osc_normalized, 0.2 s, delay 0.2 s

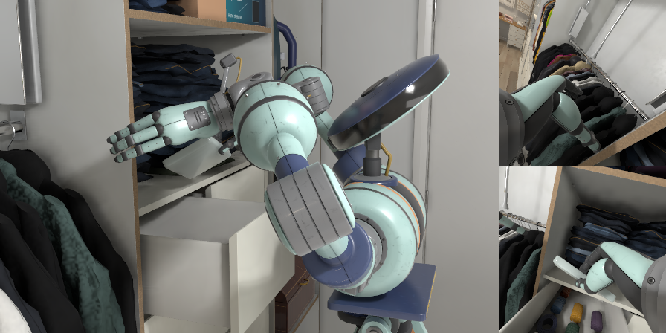R 345 105 113, 45 39 -81, 87 1 49, 2, tips 16 38 124, 21 55 125, 4 55 124, -12 53 121. L 386 344 161, 89 -18 -41, -19 -98 1, 96, tips 15 12 123, 21 -106 124, 4 -106 125, -13 -107 122. Camera -152 1202 291, 36 -92 -18, -93 -36 -1

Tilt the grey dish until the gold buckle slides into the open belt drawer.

[0.000, 0.000, 0.000, -0.004, 0.000, 0.008, 1.00, 0.000, 0.000, 0.000, 0.000, 0.000, 0.000, 0.000, 0.000, 0.000, 0.000, 0.000, 0.000, 0.000, 0.000, 0.000, 0.000, 0.000, 0.000, -1.00, 0.000, 0.000, 0.000, 0.000, 0.000, 0.000, 0.000, 0.000, 0.000, 0.000, 0.000, 0.000]
